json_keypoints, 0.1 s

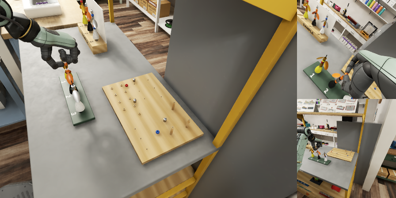R 552 41 160, 2 0 -100, 100 -1 2, 0, tips 23 42 128, 25 68 130, 8 54 75, -13 52 68. Base. Camera 408 -553 570, 48 51 -72, 77 -64 6
{"arm": {"points": [550.0, 41.4, 279.9, 542.2, 41.5, 159.7, 562.2, 41.3, 160.1], "thumb": [22.7, 42.0, 128.3], "index": [24.8, 67.7, 130.3], "middle": [8.2, 53.9, 75.5], "ring": [-13.5, 51.9, 67.9]}, "base": [0.0, 0.0, 0.000]}

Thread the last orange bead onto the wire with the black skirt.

{"arm": {"points": [549.9, 41.4, 268.7, 542.2, 41.5, 148.5, 562.2, 41.3, 148.9], "thumb": [22.7, 42.4, 127.4], "index": [24.8, 67.2, 129.8], "middle": [8.2, 53.8, 76.3], "ring": [-13.5, 52.0, 67.9]}, "base": [0.1, 0.0, -0.001]}
